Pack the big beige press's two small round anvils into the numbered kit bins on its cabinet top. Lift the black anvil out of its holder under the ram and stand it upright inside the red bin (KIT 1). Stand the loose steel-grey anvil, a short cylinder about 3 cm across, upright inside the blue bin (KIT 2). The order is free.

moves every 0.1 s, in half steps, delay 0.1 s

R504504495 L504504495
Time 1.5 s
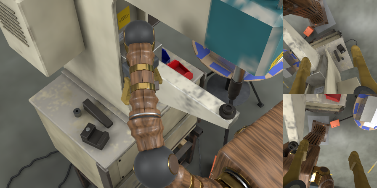C554 R582700463501600499579500561100e649671431 L496700394500600500420500440100e506675321

R503504497 L501504496
R503514497e467516513 L501514496e498512533
R503526497e467530513 L501526496e498526533
R503542497e467546513 L503540497e498540533
R503552497e469554514 L503552497e496550531
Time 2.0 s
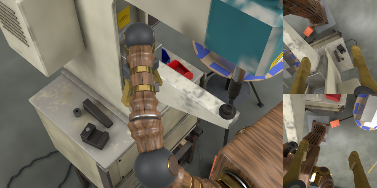C554 R582703463501600499579500561100e649674431 L496704394500600500420500440100e506678321

R503566497e473558515 L503566497e495556528
R503568497e473560515 L502568494e495558528
R501564496e471562514 L502564494e495558528
R501560496e469560514 L501560496e496556531
R502558494e469560514 L503558497e496556531
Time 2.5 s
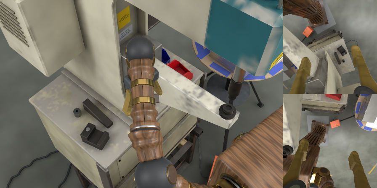C554 R582715463501600499579500561100e650685432 L496716394500600500420500440100e506689321

R504556495e470560512 L503556497e498556533
R503556497e470560512 L503556497e498556532
R503554497e470560512 L503554497e498556532
R503556497e469560514 L503556497e498556532
R503558497e469560514 L501558496e498556532
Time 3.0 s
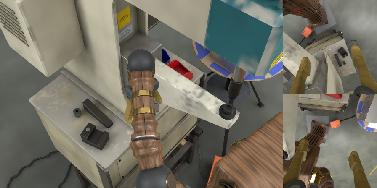C554 R582726463500600499579500561100e650696432 L496727394500600500420500440100e506700321

R503558497e471560512 L501558496e499556530
R503558497e470560512 L501558496e497556529
R503556497e470560512 L504556495e498556532
R503558497e470560512 L504558495e497558529
R503556497e470560512 L503556497e498556532
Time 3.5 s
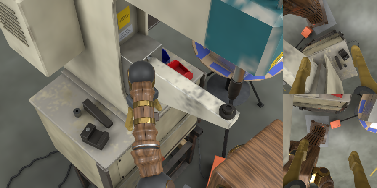C554 R582737463500600499579500561100e649707432 L496738394500600500420500440100e506711321

R501558496e471560512 L501556496e498556532
R501556496e470560512 L501554496e498556532
R501550496e468560511 L501550496e500556532
R503538497e466552510 L503538497e501546535
Re468534511 L503524497e501530535
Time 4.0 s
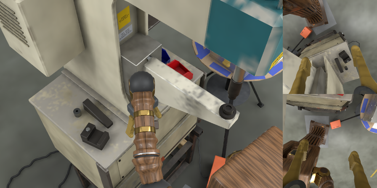C554 R582747463501600499579500561100e649716432 L496747394500600500420500440100e506720321

hold
hold
hold
L490520509503494488460
L479538522504486474460
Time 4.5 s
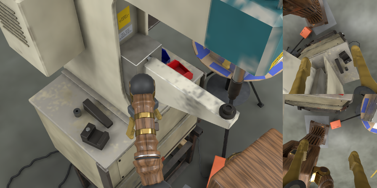C554 R582748463500600499579500561100e649720432 L496749394500600500420500440100e506724322

R501504496 L466552532506480464460
L460558536506476457465
L461558538508474458500
L464556537508474458500
L466554536509472461500
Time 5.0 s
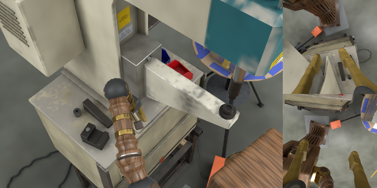C554 R582749464501600499579500561100e649720431 L488760402528596506434524428044e496731327

L465554535511472461500
L461556538512470464500
L461554538512468464500
L461554538512466464500
L464552537512466464500
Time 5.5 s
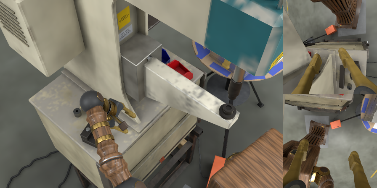C554 R582749463500600499579500561100e649720431 L481769410547586519456541420044e489738330

L463550535513466467500
L463550535513464467500e461558528
L462548537514464469500e463558524
L462548537514462469500
L462548537514462471500
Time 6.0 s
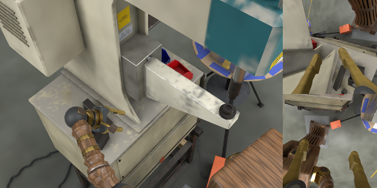C554 R582749463500600499579500561100e649720431 L472779419560569541491556418044e480750329

L464548537514462471500
L464546537515460474500
L462546537515460474500
L461546534514458475500
L461546534514458475500
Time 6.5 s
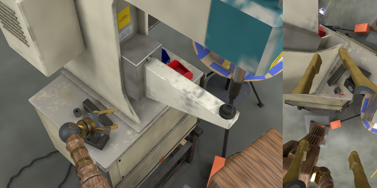C554 R582749463500600499579500561100e649720431 L464789427558552563524562426044e475759327

L462544537514458475500
L462542537513458477500
L463544535513456477500
L461542534513456479500
L460542531513456479500
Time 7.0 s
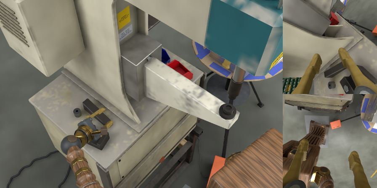C554 R582749463501600499579500561100e649720431 L456797435544537582554562443044e472766324

L460542531512456481500
L462542532512454481500
L462540532510454480500
L460540531509454482500
L462538530509454482500
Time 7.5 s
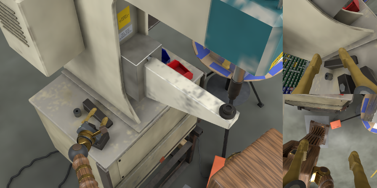C554 R582749463501600499579500561100e649720431 L447805443521526594576556468044e470774322

L462538530507454481500
L463538528507454481500
L464536527505454481500
L466534525503454482500
L469530524500454478500
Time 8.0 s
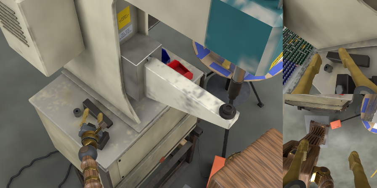C554 R582749463501600499579500561100e649720431 L439812449493521598589546496044e468783323

L474524522494456476500
L475520520492456476500
L477516521488458476500
L475518520485458477500
L474516518482460476500e515440588
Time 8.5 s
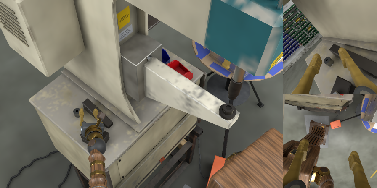C554 R582749463501600499579500561100e649720431 L434815454471528591593533519044e468787328

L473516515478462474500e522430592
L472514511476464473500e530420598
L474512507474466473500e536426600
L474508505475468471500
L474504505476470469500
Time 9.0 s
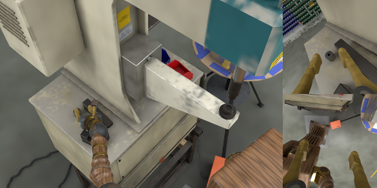C554 R582749463501600499579500561100e649720431 L426818458456550574590519540044e472773344

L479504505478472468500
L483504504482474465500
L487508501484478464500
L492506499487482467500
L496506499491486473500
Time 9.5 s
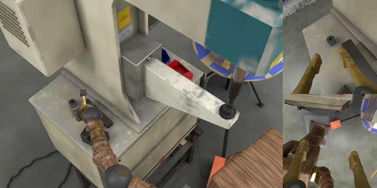C554 R582749463501600499579500561100e649720431 L421818459458569559584505554044e477772356

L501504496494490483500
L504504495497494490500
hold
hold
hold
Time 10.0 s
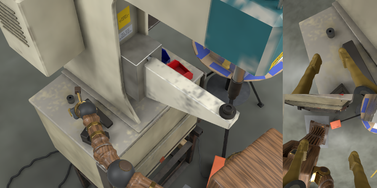C554 R582749463501600499579500561100e649720431 L420819460462574555582500557044e478774360

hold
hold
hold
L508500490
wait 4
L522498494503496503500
